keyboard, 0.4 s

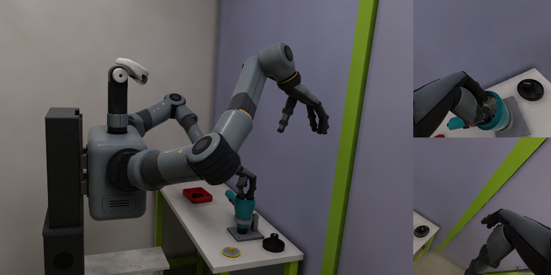R 280 193 1052, 0 100 0, 95 0 31, 96, tips 17 -13 122, 29 106 123, 6 107 125, -18 107 121. L 190 544 1403, 4 100 1, -81 4 -58, 14, tips 17 -32 122, 25 -60 125, 6 -64 125, -14 -43 56. Base. Camera 717, 1 22 98, 100 -6 0

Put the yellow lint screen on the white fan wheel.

L> a11 r38 s29 e3 z7 thumb 0 4 1 index 1 -7 0 middle 0 -1 0 ring 0 3 7
